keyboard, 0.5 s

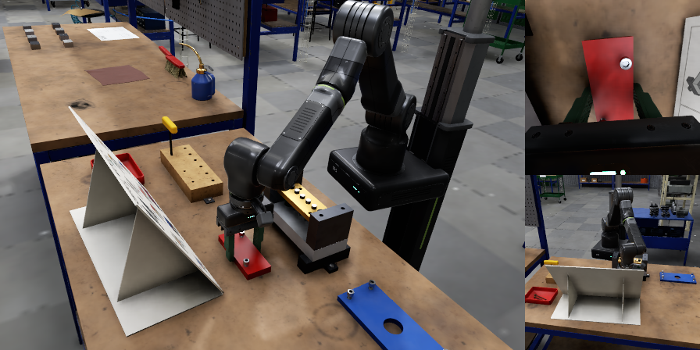R -3 608 700, 0 100 0, -86 0 -51, 56. Base. Camera 624, 3 51 86, 100 -6 0

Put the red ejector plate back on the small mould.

> r41 x10
